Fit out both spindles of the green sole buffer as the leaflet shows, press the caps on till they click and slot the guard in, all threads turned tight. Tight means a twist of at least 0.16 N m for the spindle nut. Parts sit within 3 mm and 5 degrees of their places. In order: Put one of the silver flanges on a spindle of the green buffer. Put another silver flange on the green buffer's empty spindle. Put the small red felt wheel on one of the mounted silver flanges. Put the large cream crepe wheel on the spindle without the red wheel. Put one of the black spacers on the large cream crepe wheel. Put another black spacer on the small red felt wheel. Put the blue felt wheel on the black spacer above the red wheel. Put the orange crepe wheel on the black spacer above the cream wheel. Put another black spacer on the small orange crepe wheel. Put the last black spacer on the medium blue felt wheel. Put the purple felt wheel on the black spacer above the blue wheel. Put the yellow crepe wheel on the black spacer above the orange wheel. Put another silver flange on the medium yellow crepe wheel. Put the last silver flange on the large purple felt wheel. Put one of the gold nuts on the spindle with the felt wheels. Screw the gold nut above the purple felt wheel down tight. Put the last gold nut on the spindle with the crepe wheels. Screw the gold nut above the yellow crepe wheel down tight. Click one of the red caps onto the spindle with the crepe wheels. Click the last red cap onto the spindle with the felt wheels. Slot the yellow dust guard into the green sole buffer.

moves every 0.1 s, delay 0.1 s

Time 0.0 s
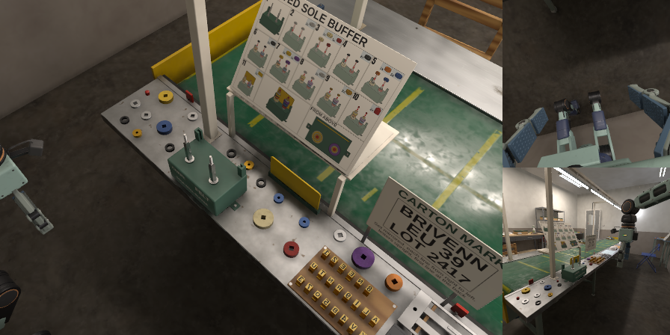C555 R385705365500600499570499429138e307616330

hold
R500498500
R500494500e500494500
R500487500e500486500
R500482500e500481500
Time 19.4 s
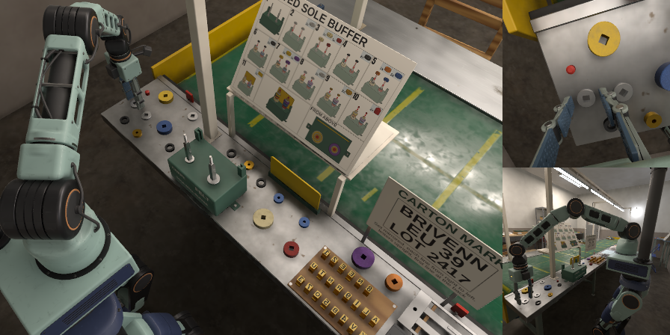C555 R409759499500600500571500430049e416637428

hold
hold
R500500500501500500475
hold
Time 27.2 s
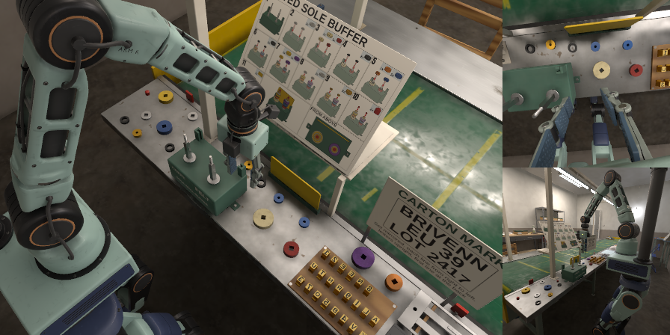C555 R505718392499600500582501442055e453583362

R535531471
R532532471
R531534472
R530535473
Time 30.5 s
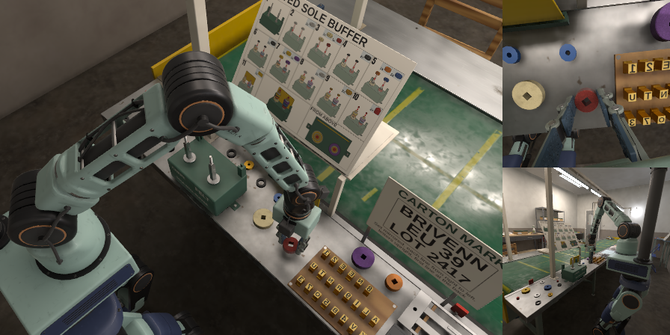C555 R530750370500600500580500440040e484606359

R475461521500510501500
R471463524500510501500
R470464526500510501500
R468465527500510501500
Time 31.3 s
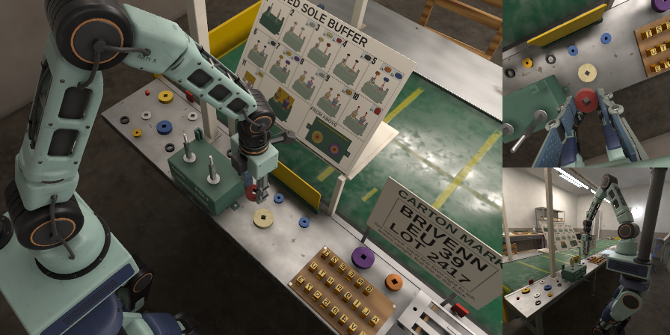C555 R504718391501600500558499418040e451583365

R465472529500510501500
R463477529501510501500
R463485528501509501500
R467491524500508501500
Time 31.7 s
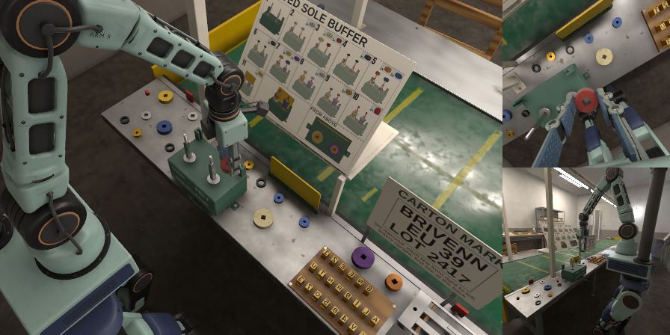C555 R488708403501600500545500411040e438578363

R475495518500506501500
R484498512
R493500505
hold
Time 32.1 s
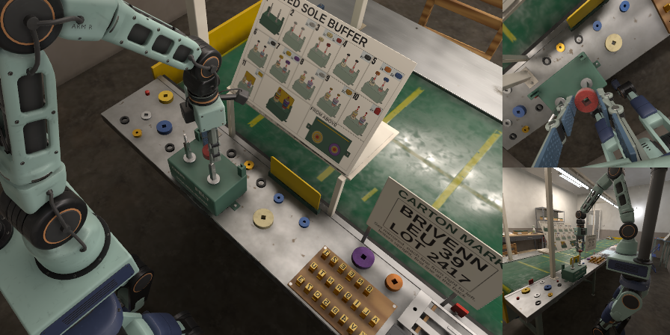C555 R481707409500600500540500408040e434577363

hold
R500506499
R500513499
R500517499500501500500
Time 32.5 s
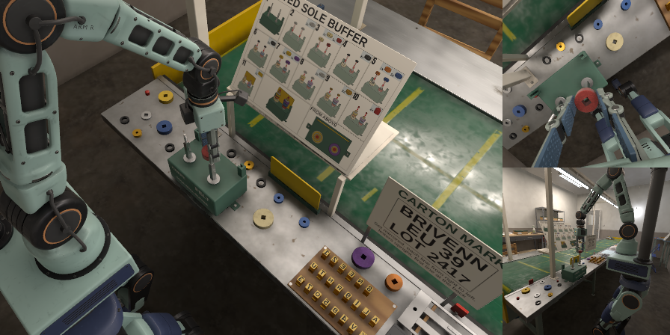C555 R481710409500600500540500408040e436578365

R500518499
R500518499500500500500
R500518500
R500520500
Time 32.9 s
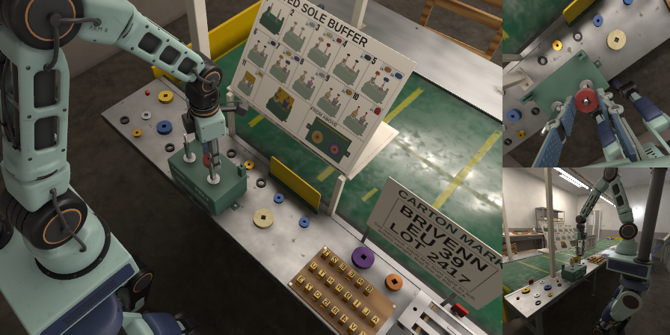C555 R481718408500600500540500408040e440580369

R501522500
R501525499
R500526499
R500524499
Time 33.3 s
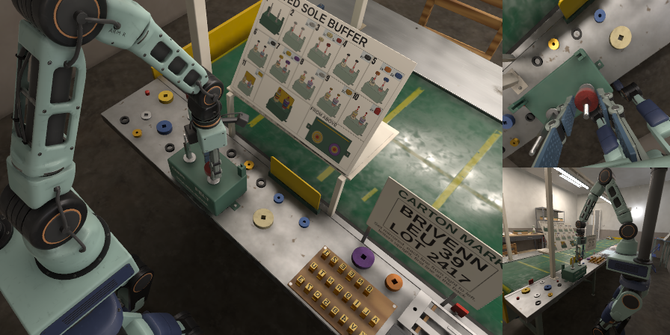C555 R481728409500600500540500408040e445585376

R501519499
R501513499
R501509499
hold
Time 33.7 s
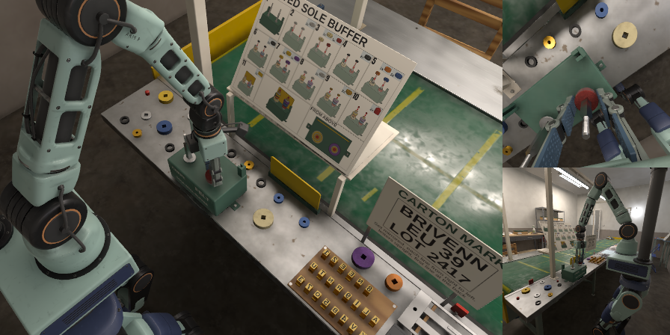C555 R481735409499600500540501408040e449588379

R501501499
hold
hold
R501500499500500500515
hold
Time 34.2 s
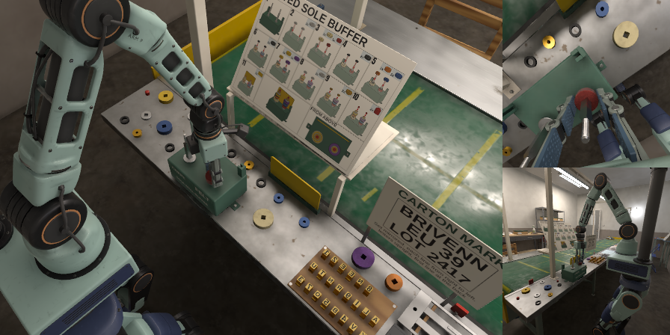C555 R481735409500600500540501408040e449588379

hold
hold
hold
hold
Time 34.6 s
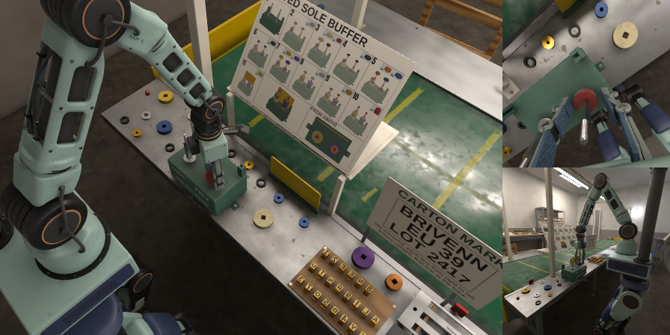C555 R481735408500600500540501408055e450588379

R500495500
R500486500
R499474500500499500500
R499463500500497500500
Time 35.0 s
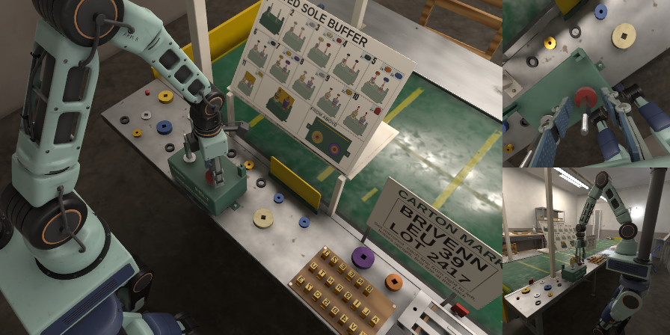C555 R481729408500600501540501409055e446585376

R500459500500496500516
R501460500499495500500
R506467498499495500500
R515474494500495500500
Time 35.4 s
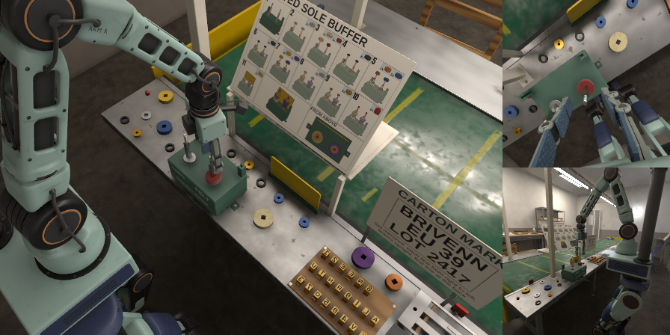C555 R482712408500600500547500412055e437579366

R526487489500495500500
R535499484500494500500
R537514482499494500500
R535526482499494500500
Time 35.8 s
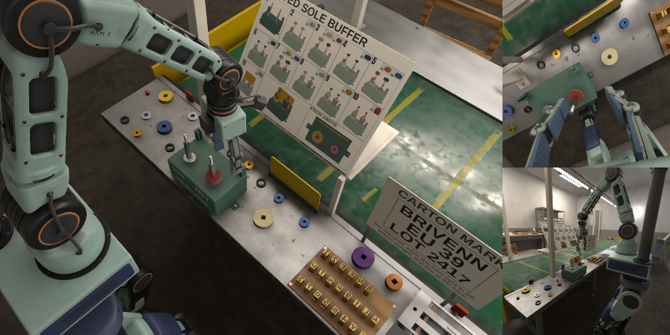C555 R495711402500600500554500416071e443580365

R531536483500493500500
R526542485500493499500
R522545487500493499500
R518546489500493499500
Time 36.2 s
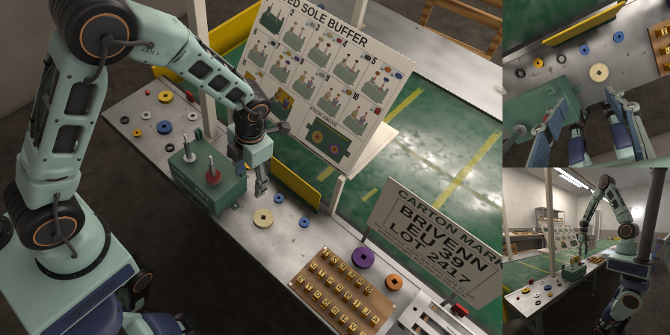C555 R507728395499600500562500422071e459589370

R517546490500494499500
R515545490500494499500
R511540493500494499500
R507533495500495499500
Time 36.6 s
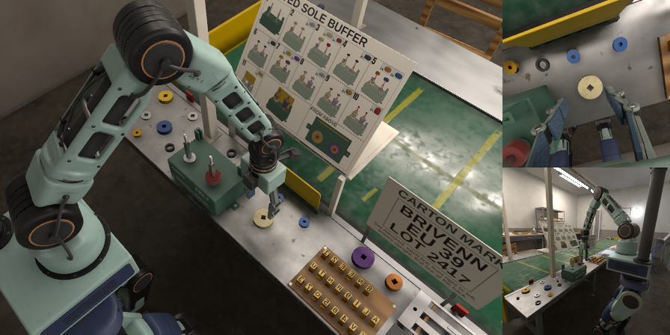C555 R513748391499600500570500428071e474601373

R504526497
R501518499
R500511500
hold
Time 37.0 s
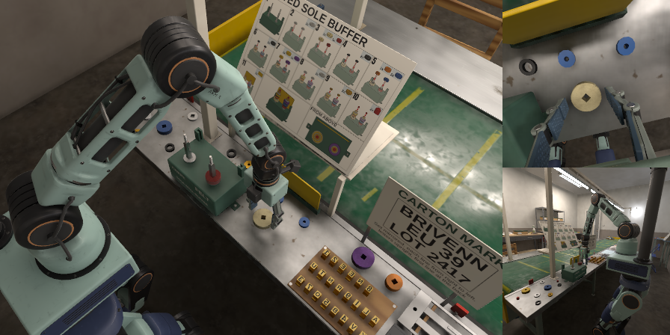C555 R514756390500600500571500430071e479607375

hold
hold
hold
R500504500
R500509500
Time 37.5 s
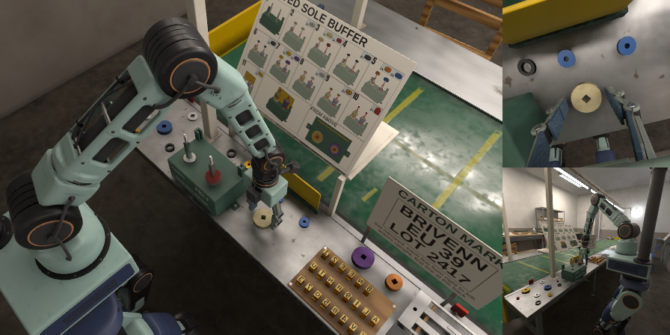C555 R514757390500600500571500430071e479608375

R500509500
R500506500
hold
hold
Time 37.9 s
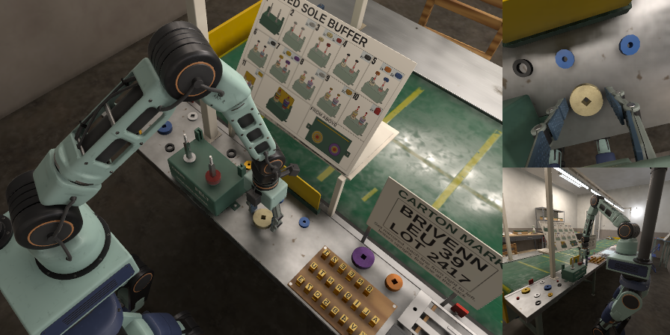C555 R514760390500600500571500430071e481610375

R500500500500500500475
hold
hold
hold
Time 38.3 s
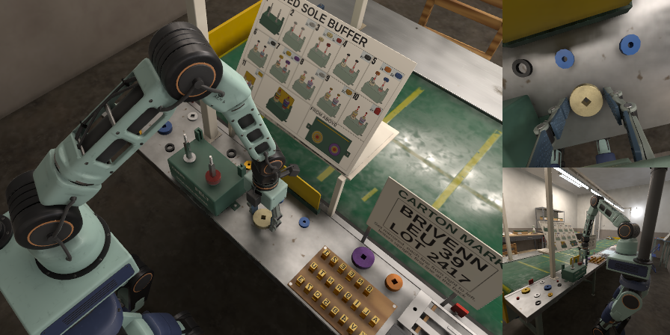C555 R514760390500600500571500430057e481610375

hold
hold
R500498500
R500491500
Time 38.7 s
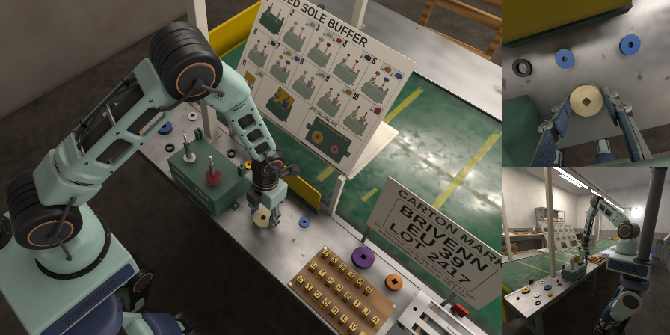C555 R514760390500600500571500430056e481610375

R500481501500501500500
R496468504500504500500
R493458508500507500500
R488455511500509500500
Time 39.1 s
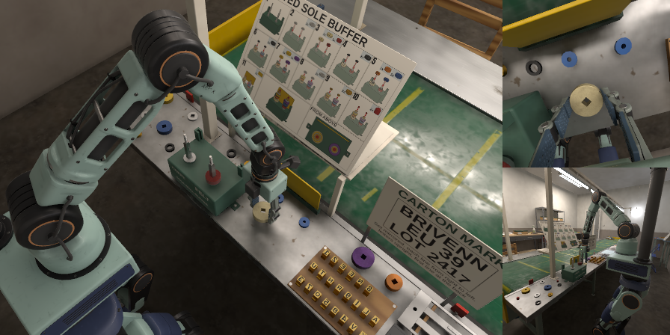C555 R513747392501600500567500426056e473600374

R485454514500510501500
R483455517500510501500
R482456518500510501500
R480458519500509501500
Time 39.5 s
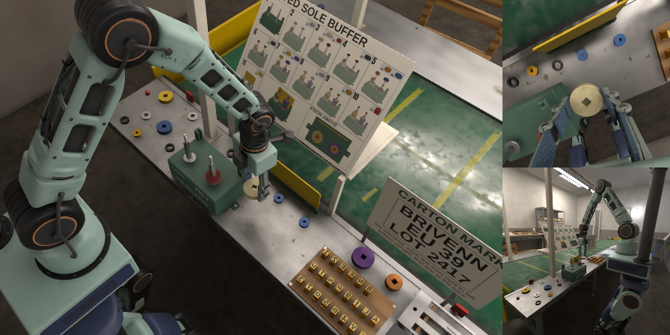C555 R506727399501600500555500417056e457588372

R478459521500509501500
R474462523500509501500
R471467523500510501500
R466474524500510501500
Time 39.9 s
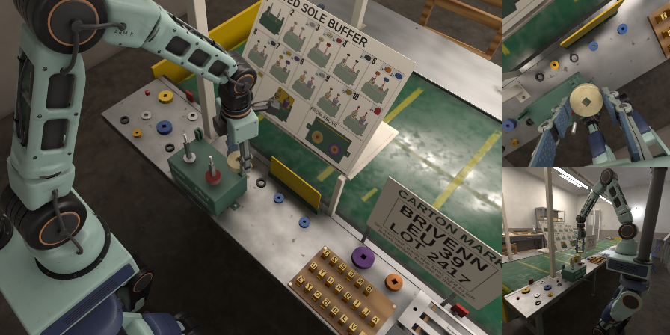C555 R495710408500600500542500409056e442581369

R461482525500509501500
R457491525500509501500
R457498524500509500500
R458503523500509500500
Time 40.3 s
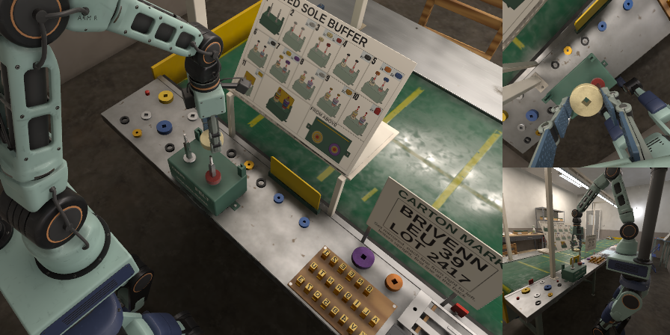C555 R477705419501600500529500404056e433578368

R461504520500508501500
R470504514500506501500
R481503508500503501500
R491502504
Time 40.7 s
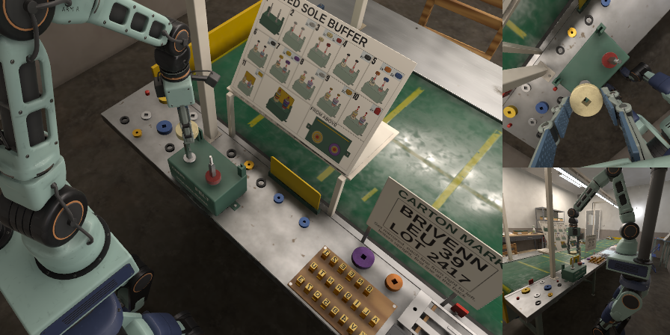C555 R463707425500600500520499402056e429578370

hold
hold
hold
R500507500
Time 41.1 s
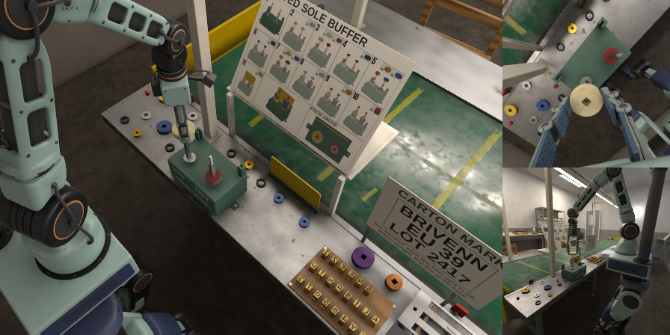C555 R463707426500600500520500402056e429578370

R500514500500501500500
R500517500
R500517500
R500518500
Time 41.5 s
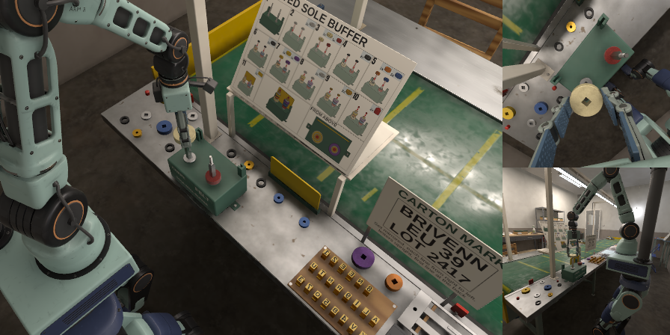C555 R463714426500600500519500402056e431580374

R501518500
R500520499
R500522499
R500525499
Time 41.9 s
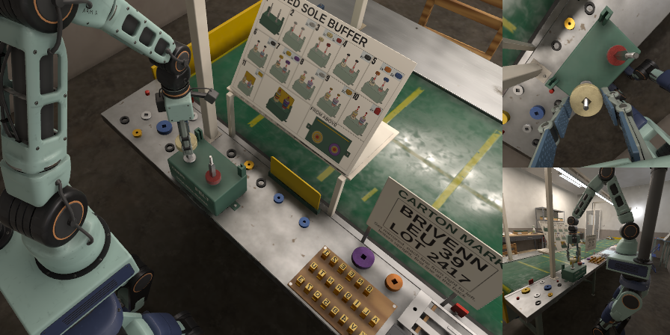C555 R463723426500600500520500402056e434583380

R500527499
R501524499500500499500
R500519499
R500513499
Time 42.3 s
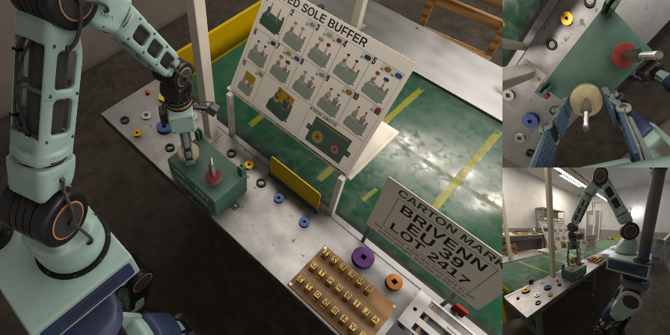C555 R463733426500600500520500402056e438588387

R501509499
hold
hold
hold
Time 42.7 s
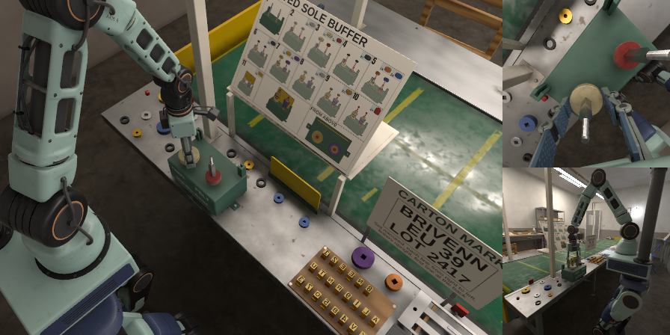C555 R463735426500600500520500402056e439589389

R500500499500500500515
hold
hold
hold
R500495500
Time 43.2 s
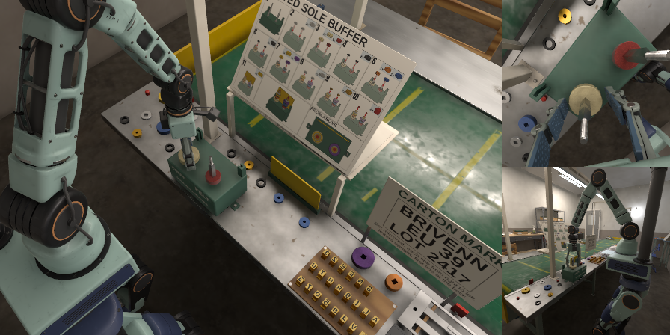C555 R463735426500600500520500402071e439589388

R500485500
R500471500500499500500
R500459500500496500500
R499455501500494500471
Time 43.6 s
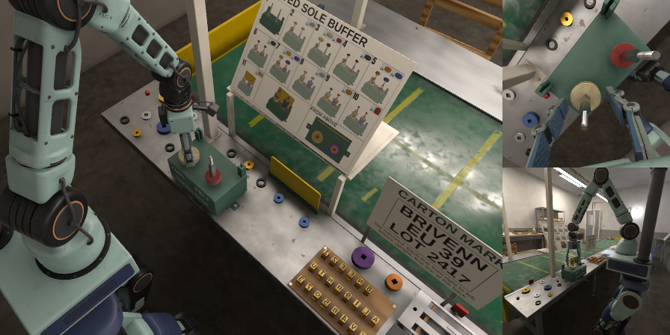C555 R463726426500600500521500402071e434583380

R498458502500494500500
R491465509500494501500
R481475518499494501500
R472486527499493500500
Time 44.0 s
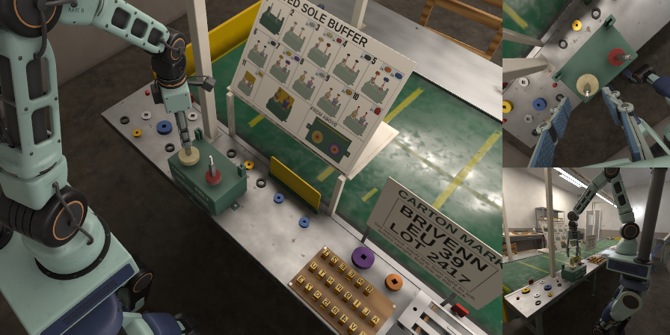C555 R460709428500600501530501404047e429579371

R465498533499492500500
R461509535500492500500
R462517535500492500500
R462522534500492500500
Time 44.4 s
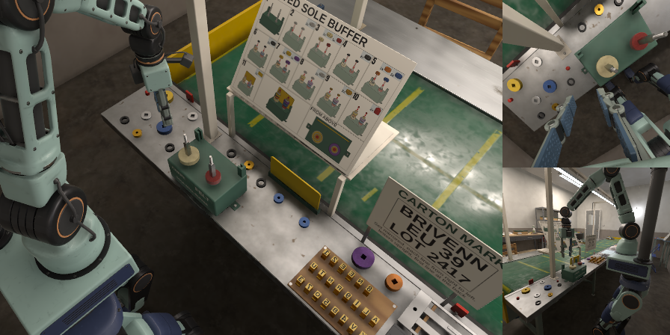C555 R445710442500600500541500409042e426582381

R464526532501492500500
R465528531501492501500
R466529531501492501500
R466530532501492500500
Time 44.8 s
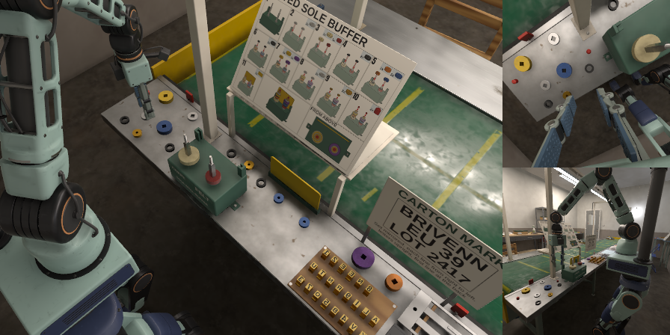C555 R429721456500600499551499414042e423591396

R466530531501491500500
R468531529501492500500
R469533529501492500500
R470534528501492500500
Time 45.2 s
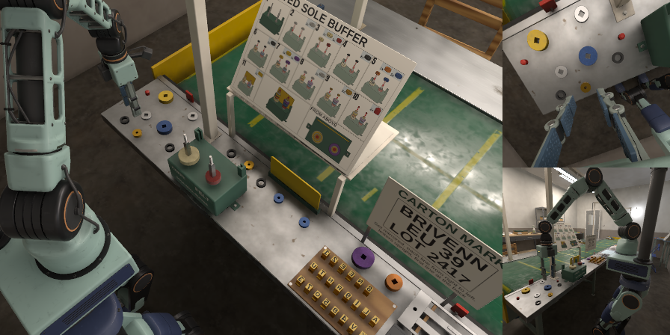C555 R415735469501600499561499421042e417604410

R472536526501492501500
R478536521501493501500
R487534514501495500500
R494527507501497500500
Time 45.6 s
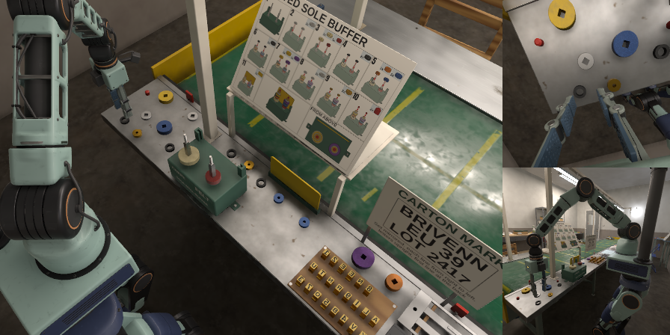C555 R404750480500600499570499429042e412619420

R498520502
R500512501
hold
R501500500501500500500
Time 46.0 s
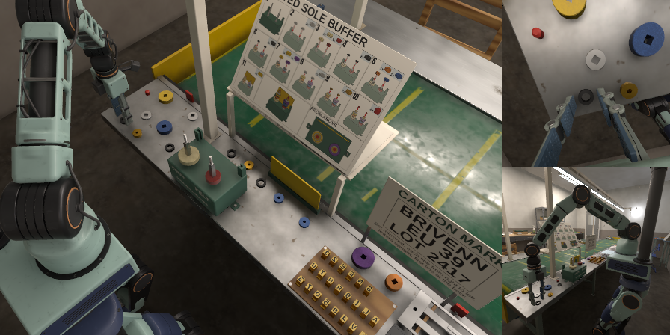C555 R403758481500600499571499430042e412623423

hold
R500500500
R500502500
R500505500
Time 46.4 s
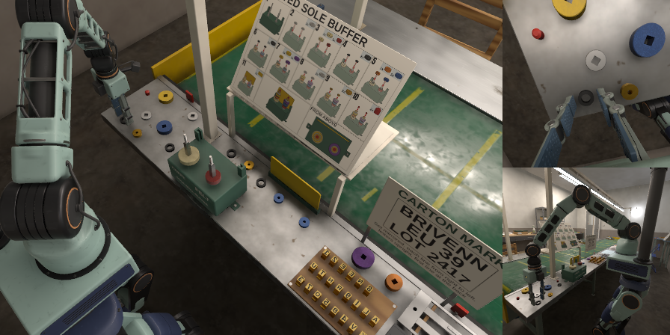C555 R403758481500600500571500430042e412623422

R500506500
R499504500
R499502500
R500501500
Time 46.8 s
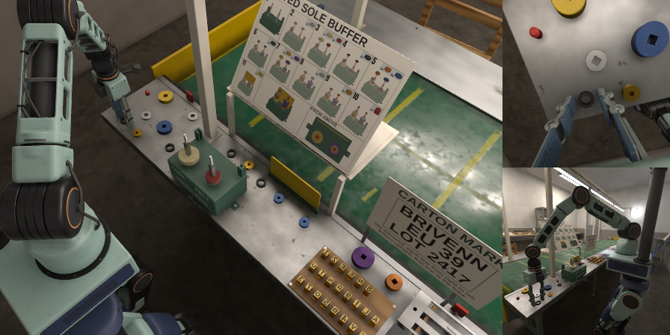C555 R403760481500600500571500430042e411624423

hold
R500500500500500500475
hold
hold
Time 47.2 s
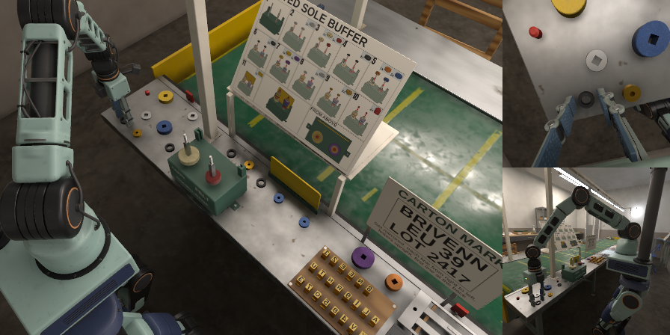C555 R403760481500600500571500430036e411624423

hold
hold
hold
R501495500
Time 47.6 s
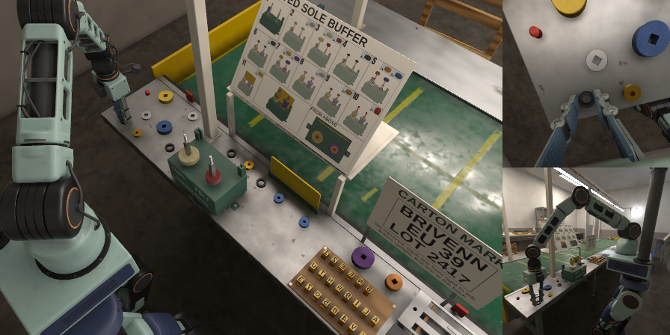C555 R403760481500600500571500430028e411624423

R501485499
R505474494
R514466487
R523464480
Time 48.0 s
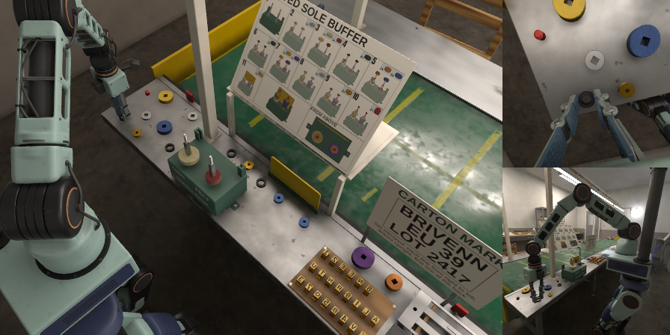C555 R404752479500600501571500430028e413615418

R529467474
R531470471
R533471469
R534472469
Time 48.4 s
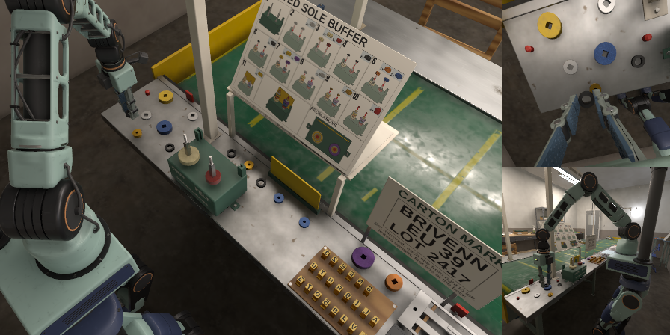C555 R417738468500600501571501430028e421600406

R534473469
R534473469
R534473469
R534473468
